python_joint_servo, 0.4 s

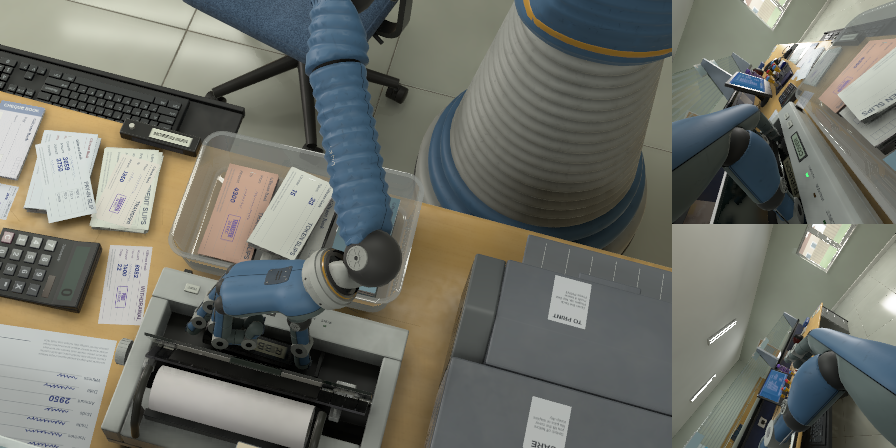R joints 101 39 32 99 88 -57 -86, 683 -80 1099, -9 99 8, 100 9 3, 154, tips 26 -17 196, 37 167 199, 7 168 200, -22 168 194. L joints 77 19 -67 93 -27 81 46, 445 909 836, 9 36 -93, -99 -1 -11, 110, tips 26 17 196, 26 -166 198, 10 -70 118, -18 -65 104. Torso joints 340. Camera 198 1453 2350, 10 -46 -88, -96 -27 3
right.servo_j([1.763, 0.676, 0.556, 1.722, 1.534, -0.988, -1.496])
right.gripper.move(0.154)
right.move_thumb(0.026, -0.017, 0.196)
right.move_index(0.037, 0.167, 0.199)
right.move_middle(0.007, 0.168, 0.200)
right.move_ring(-0.022, 0.168, 0.194)
left.servo_j([1.339, 0.338, -1.163, 1.625, -0.478, 1.411, 0.795])
left.gripper.move(0.110)
left.move_thumb(0.026, 0.017, 0.196)
left.move_index(0.026, -0.166, 0.198)
left.move_middle(0.010, -0.070, 0.118)
left.move_ring(-0.018, -0.065, 0.104)
torso.move(0.340)

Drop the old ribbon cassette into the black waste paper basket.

left.servo_j([1.336, 0.339, -1.159, 1.623, -0.475, 1.410, 0.793])
left.move_thumb(0.026, 0.017, 0.197)
left.move_middle(0.011, -0.070, 0.120)
left.move_ring(-0.018, -0.065, 0.106)
